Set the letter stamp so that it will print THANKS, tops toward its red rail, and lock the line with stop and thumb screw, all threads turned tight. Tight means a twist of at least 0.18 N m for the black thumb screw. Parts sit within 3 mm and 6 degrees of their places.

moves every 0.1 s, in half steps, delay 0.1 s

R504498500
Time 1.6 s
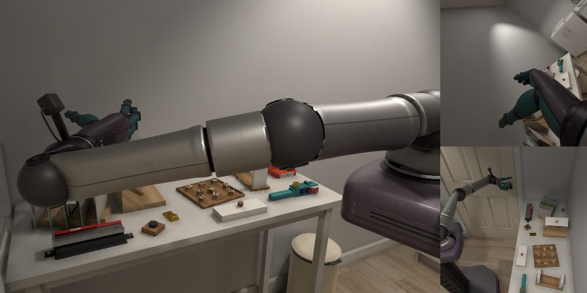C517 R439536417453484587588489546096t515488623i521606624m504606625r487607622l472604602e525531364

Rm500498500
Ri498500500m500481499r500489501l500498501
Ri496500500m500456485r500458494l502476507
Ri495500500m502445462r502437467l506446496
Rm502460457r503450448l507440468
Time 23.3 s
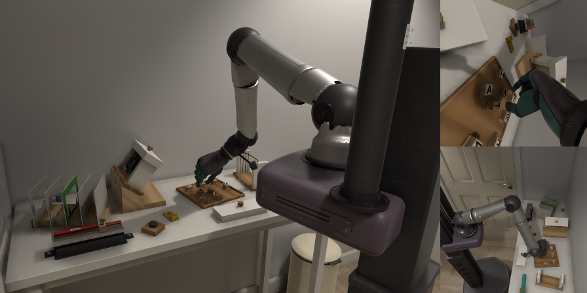C517 R489624528465585540425500434015t515525624i515568625m507543574r490541566l479539559e517503485

hold
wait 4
R501496498
hold
hold
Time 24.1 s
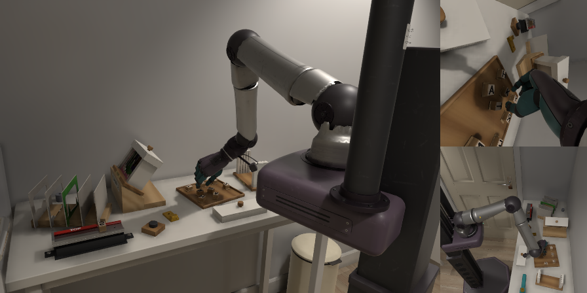C517 R489624528465585540425500434015t515525624i515568625m507543574r490541566l479539559e517502485

hold
R496500495
R490502492
R484508491
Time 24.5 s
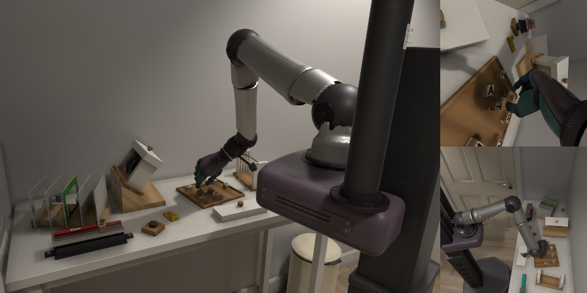C517 R488624528465585540425500434015t515525624i515568625m507543574r490541566l479539559e517502485

R484514491
R488520493500498500500
R496524495
R499522497
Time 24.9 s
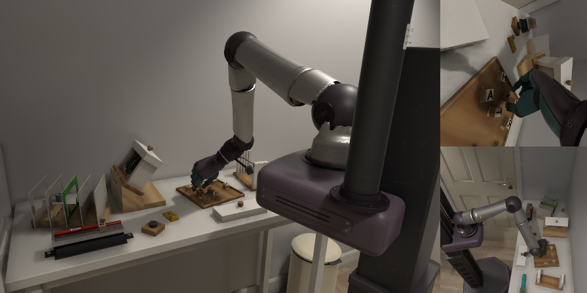C517 R485628527465585539426500433015t515525624i515568625m507543574r490541566l479539559e516505485

R503516499
hold
hold
hold
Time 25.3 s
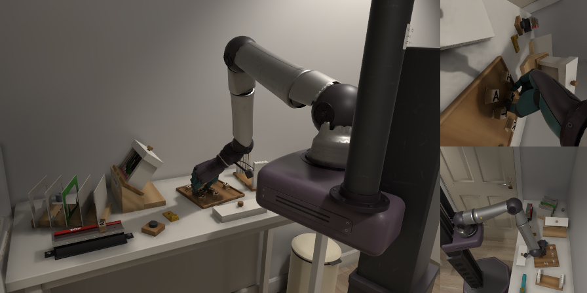C517 R486630527465585539426500433015t515525624i515568625m507543574r490541566l479539559e516507486

Rt500505500i500495500
hold
Ri500495500
Rt500504500i501495500
Rt500503499i501496499r500500499
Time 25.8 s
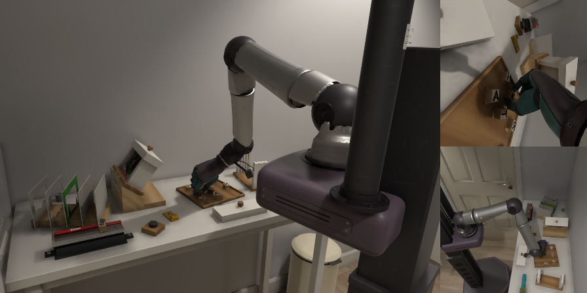C517 R486630527465585539426500433009t515529624i515564626m507543574r490541566l479539559e516507486

Rt501509497i502490497m500500498r500500497l500500498
Rt501515495i502485494m500500497
Rt502516495i502484495m500500497r500500497l501500497
R501498498t501517495i502484495m500500497r500500497
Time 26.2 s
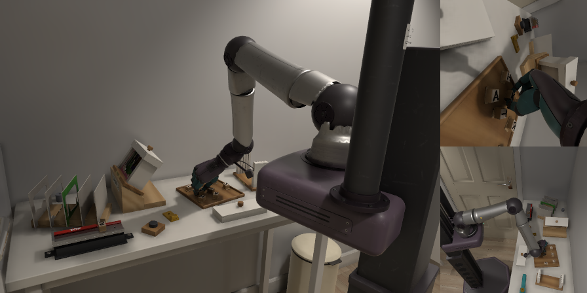C517 R486630527465585539426500433007t515530624i515562625m507544571r490541563l479540557e516507486

R501490498t502517495m500500497r500500497l501501498
R501480498m500500497r500500497l500501498
R501462498m500500497r500500497l500500498
R498450495m500500497l500500498
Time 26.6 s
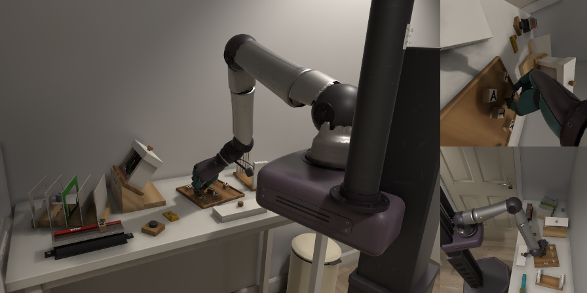C517 R486625527465585539426500433007t515531624i515562625m507544567r490540559l479540554e516504485

R489450483500492500500m500500497r500501497l500501498
R475460466500482500500
R457474442500468500500m500500497l500501498
R441482421500458500500m500501498r499501499
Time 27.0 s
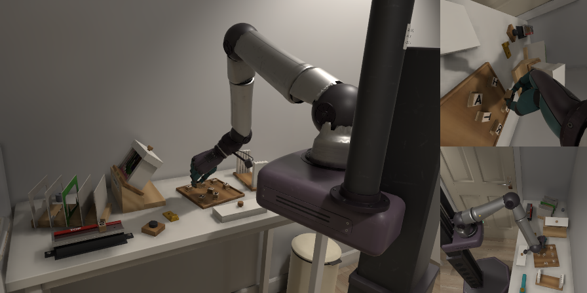C517 R481619521461585536433500426007t515531624i515562625m507544564r490541557l478541552e514498481

R428488403500450500500
R422488397500446500500
R421488395500444500500
R421488395500444500500
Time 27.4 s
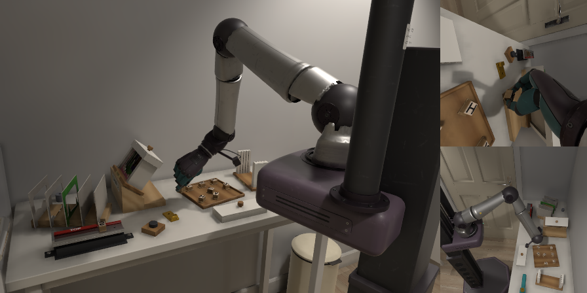C517 R467617503452585521460501408008t515531624i515562625m507545563r490542556l478542551e506497472

R421488395500444500500
R419488394499444502500
R418490395500444500500
R418490395498444499500
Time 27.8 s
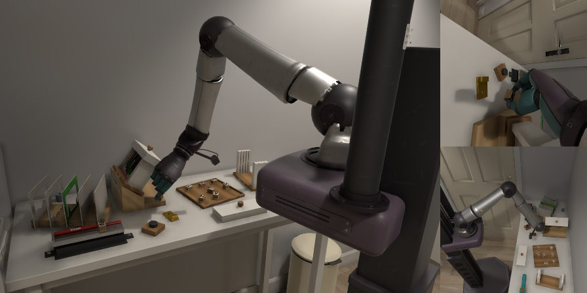C517 R450615480447585501500501400008t515531624i515562625m507545563r490542556l478542551e497497463

R418488395500444500500
R420488396499444502500
R423490403499448502500
R431492414500454500500
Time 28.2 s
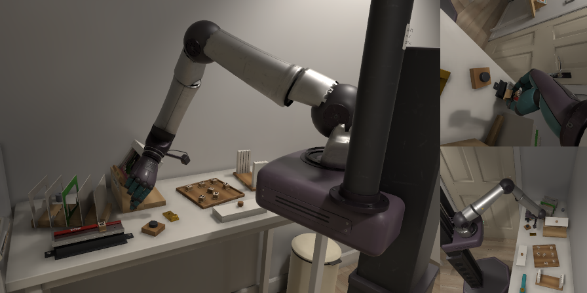C517 R437613463449585484530500405008t515531624i515562625m507545563r490542556l478542551e489502452

R449500435500464500500
R469506458500476500500
R487508479
R498506492
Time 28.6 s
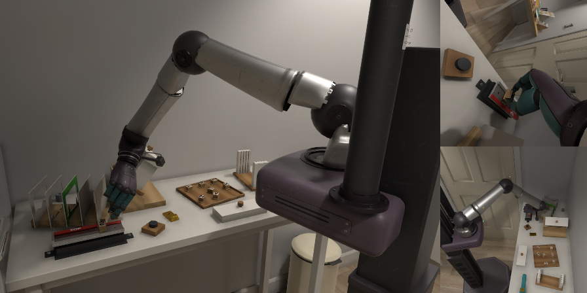C517 R429614453453585476547500411008t515531624i515562625m507545563r490542556l478542551e485507447

R501504498
hold
hold
hold
hold
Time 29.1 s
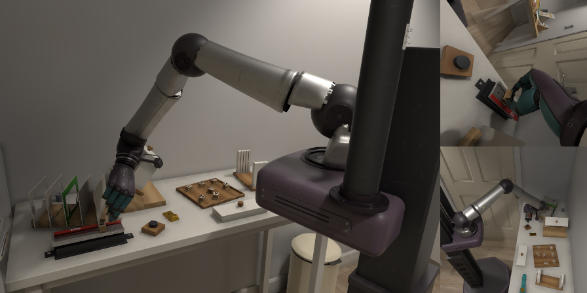C517 R429615453453585476546500411008t515531624i515562625m507545563r490542556l478542551e485508447

hold
R504498500
R506498501
hold
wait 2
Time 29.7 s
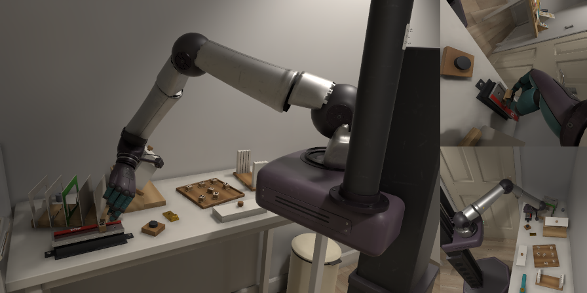C517 R430615453453585476546500411008t515531624i515562625m507545563r490542556l478542551e485507447

R500502500
R501508498498500499500
R499514497
R499520497499502497500
R499520497499502497500
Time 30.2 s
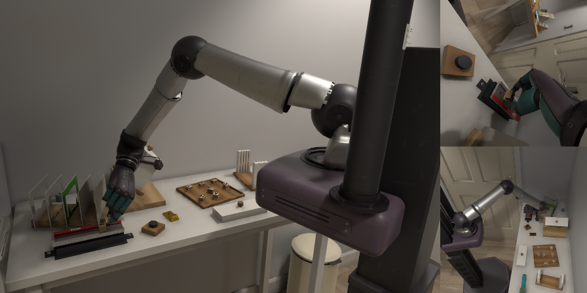C517 R429618453454585475546499411008t515531624i515562625m507545563r490542556l478542551e484510448

R499518497
R499512497
R497508496
R490504492
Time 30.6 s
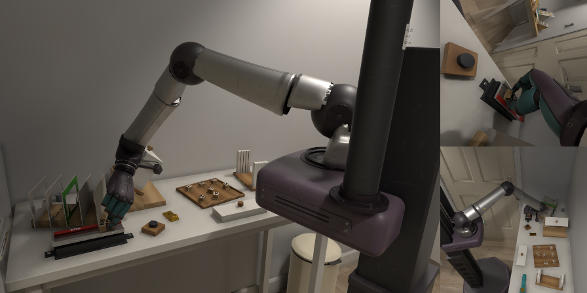C517 R429621452455586475546498411007t515531624i515562625m507545563r490542556l478542551e484513448

R482500490
R479500488
R479500488
R483500489
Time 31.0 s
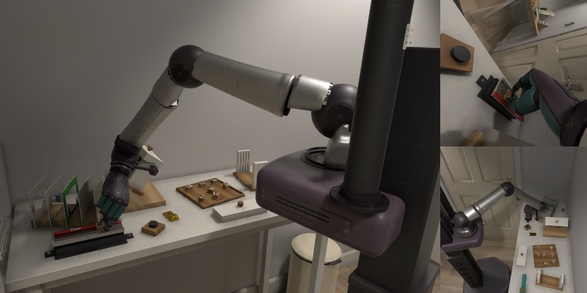C517 R425621450454586475546499411007t515531624i515562625m507545563r490542556l478542551e483515447

R490498492
hold
hold
hold
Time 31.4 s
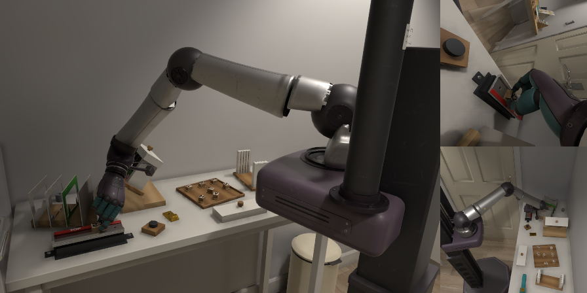C517 R423621449454586475546499411007t515531624i515562625m507545563r490542556l478542551e483515446

Rt502512497i502488496r500501499
Rt501504499i501496499r500501500
Rt500499500i500501500r500499500
Rt500497500i500503500r500499500
Rt500495500i500505500
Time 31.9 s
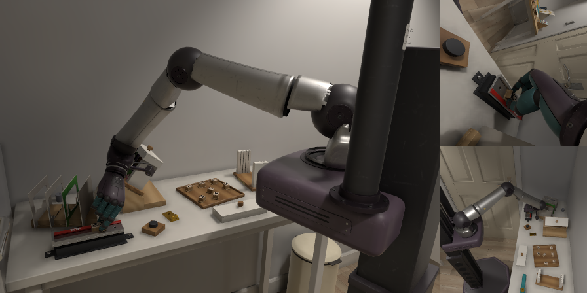C517 R423621449454585475546499411010t515529624i515565626m507545563r490542556l478542551e483515446

Rt500493500i500507500m500500502r500500503l500499504
Rt500493500i499505500m500498507r500499504l500499503
Ri500502500m499499509r500499507l501498506
Rt500499500l500500503
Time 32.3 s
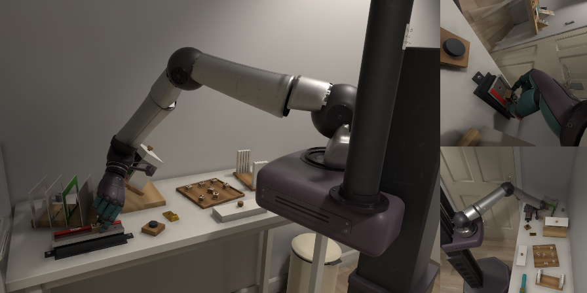C517 R423621449454586475546499411020t515522624i515571626m507543568r490541560l478540554e483515446

R503490499t500501501m500500502r500500504l500500503
R503482499m500500502r500500502l500500502
R505468503500502500500t500501500m500500502r500500502
R511462509500508500500
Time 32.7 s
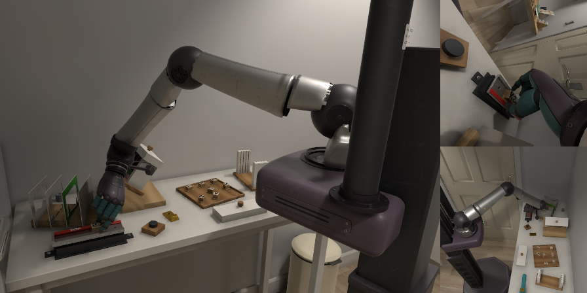C517 R423619449454585475545499411019t515522625i515571626m506543573r490540565l478540558e483513446

R529466525500526500500l501500501
R551480544500546500500
R575494567500570500500
R590502582499586502500l500499501
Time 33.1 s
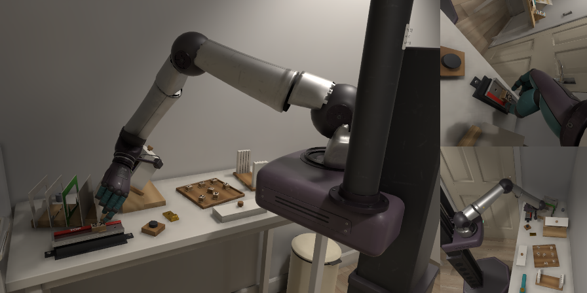C517 R429614455450586485527498404019t515523624i515571626m506543574r490540566l479540559e488502449

R598506591500596500500
R601506595502598501500
R601508595503598499500
R601508595501598498500
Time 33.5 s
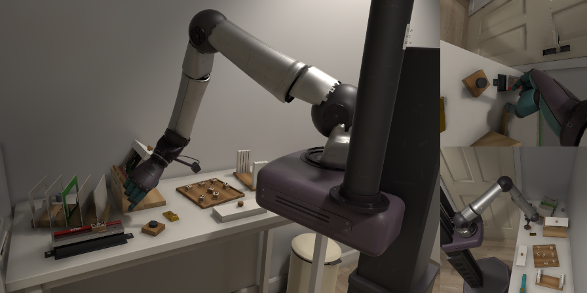C517 R448615476451585520460499408019t515523624i515571626m506543574r490540566l479539560e498491458

R598508595500600500500
R595508596500600500500
R594508598502600501500
R593506600503600499500
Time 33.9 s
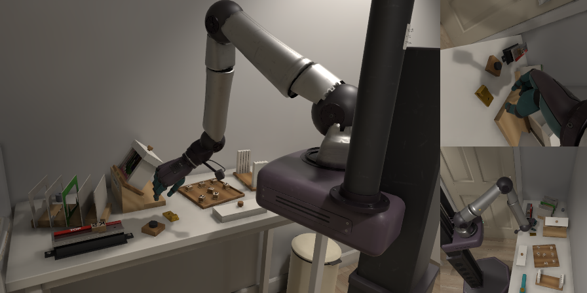C517 R464617492469586542418499443019t515523624i515571626m506543574r490540566l479539560e505487464

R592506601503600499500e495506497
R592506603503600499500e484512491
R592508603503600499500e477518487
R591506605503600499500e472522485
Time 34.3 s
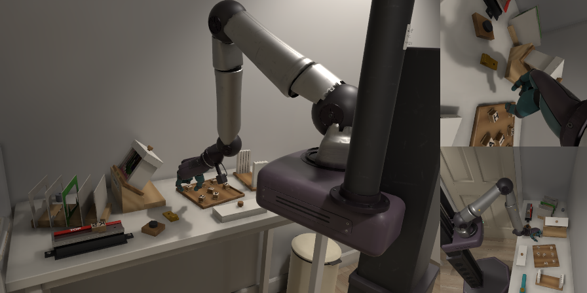C517 R482619511501585552400500503019t515523624i515571626m506543574r490540566l479539560e504489464

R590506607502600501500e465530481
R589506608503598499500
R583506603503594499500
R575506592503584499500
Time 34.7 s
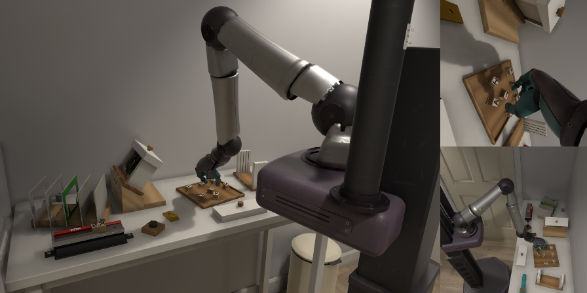C517 R503621532536585539426501567019t515523624i515571626m506543574r490540566l479539560e498495461

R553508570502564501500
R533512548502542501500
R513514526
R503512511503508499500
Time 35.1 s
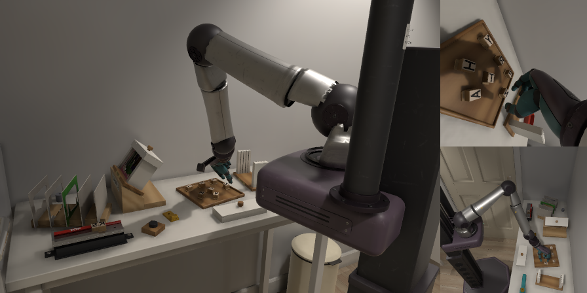C517 R511623542546585525450501587019t515523624i515571626m506543574r490540566l479539560e491505457

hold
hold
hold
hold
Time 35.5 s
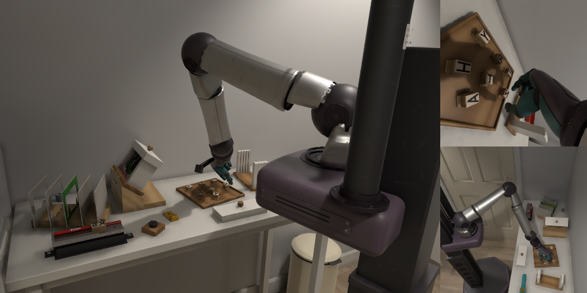C517 R511624542546585526451500587019t515523624i515571626m506543574r490540566l479539560e489507456

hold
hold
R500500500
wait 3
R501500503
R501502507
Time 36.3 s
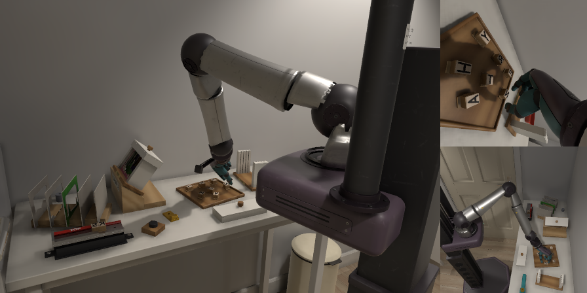C517 R510624542546585526451500587019t515523624i515571626m506543574r490540566l479539560e489507456

R501506510
R501510510
R501518507
R503524504
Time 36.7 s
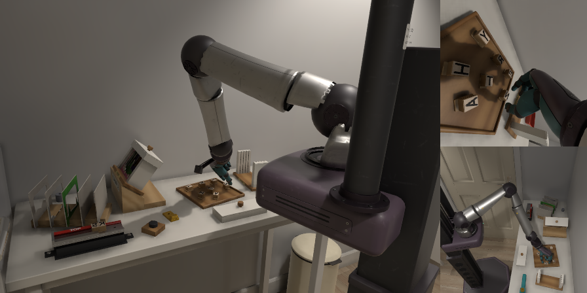C517 R510626544546585526451500587019t515523624i515571626m506543574r490540566l479539560e489510457

R502522501
R503514499
hold
R503502499
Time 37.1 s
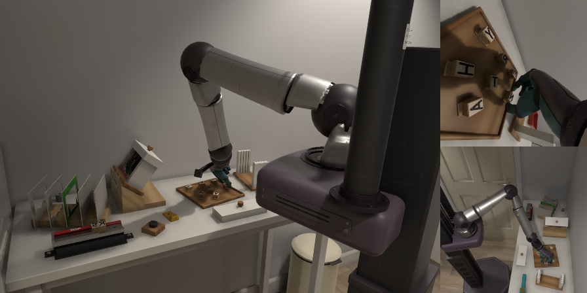C517 R510629544546585526451500587019t515523624i515571626m506543574r490540566l479539560e489512458

hold
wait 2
Rt500505500i499494500
hold
Ri500494500
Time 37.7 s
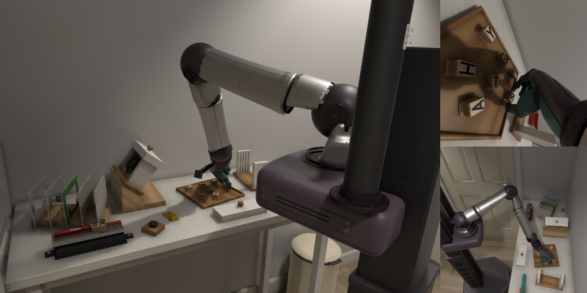C517 R510630544546585526451500587014t515526624i515567626m506543574r490540566l479539560e489513458

Rt500504500i501493500
Rt500504500i501493500
Rt500504500
Rt501505499i501493498l500500499
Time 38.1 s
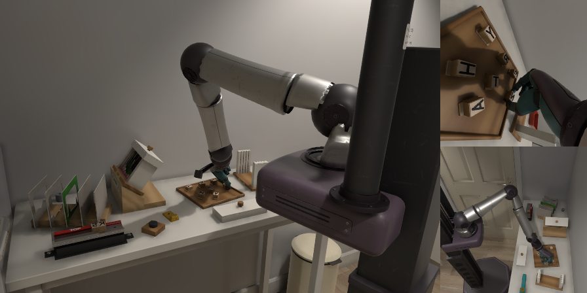C517 R510629544546585526451500587009t515528625i515562627m506543574r490540566l479539560e489513458

Rt501512496i502487495m500500497r500500497l501500497
Rt502518494i503482493
Ri503484494m500500497r500500497l501501497
R503494499t502519494i503483494m500500497r500500497l501501497
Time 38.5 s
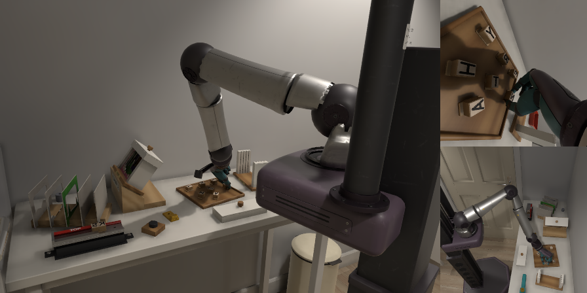C517 R510630544546585526451500587008t515529624i516560626m506544571r490540563l479539556e489513458

R503486499m500500497
R501470498t502518495m500500497r500500497l500500498
R501454498500498500500
R494448490500490500500m500500497r500501497l500500498
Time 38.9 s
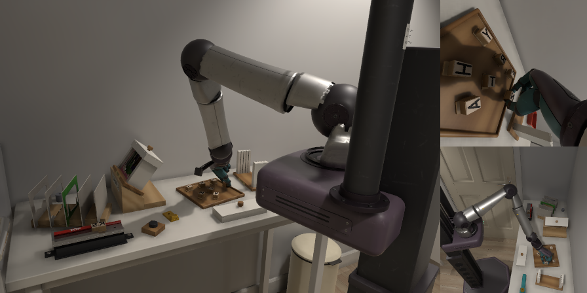C517 R510624544546585526450500587008t515529624i516561626m506544567r490540559l479540554e489508457

R483456472500476500500
R464470450500454500500m500500497r500501498l500501498
R443480425500430500500
R426488407500412500500m500501498r500501498
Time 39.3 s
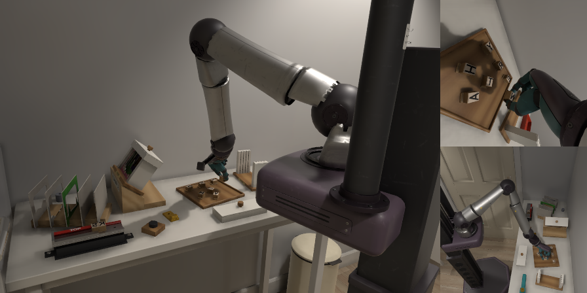C517 R504619537539584537430500572008t515529624i516561626m506544564r490541557l478540552e497495460

R418490393499402502500
R415492389499398502500m500501499r499501499l500501499
R415492389499396502500
R416492392499396502500
